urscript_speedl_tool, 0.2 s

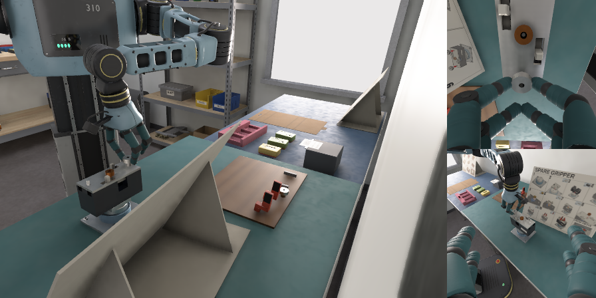R -513 108 508, 85 48 21, 21 6 -98, 112, tips 19 -66 131, 19 66 131, -19 66 131, -19 -66 131. L -204 318 638, 13 98 15, -84 3 54, 20, tips 19 18 131, 19 -18 131, -19 -7 128, -19 7 128. Base. Camera 460, 2 42 91, 100 -4 0

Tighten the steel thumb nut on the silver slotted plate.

speedl(in_tool([0.000, 0.000, 0.000, 0.00, 0.00, 0.00]), a=5) # right
rq_move(0) # right
set_thumb([0.000, 0.000, 0.000]) # right
set_index([0.000, 0.000, 0.000]) # right
set_middle([0.000, 0.000, 0.000]) # right
set_ring([0.000, 0.000, 0.000]) # right
speedl(in_tool([0.010, -0.034, -0.002, 0.41, 0.06, 2.00]), a=5) # left
rq_move(244) # left
set_thumb([0.000, 0.000, 0.000]) # left
set_index([0.000, 0.000, 0.000]) # left
set_middle([0.000, 0.000, 0.000]) # left
set_ring([0.000, 0.000, 0.000]) # left
set_base([0.000, 0.000, 0.00])
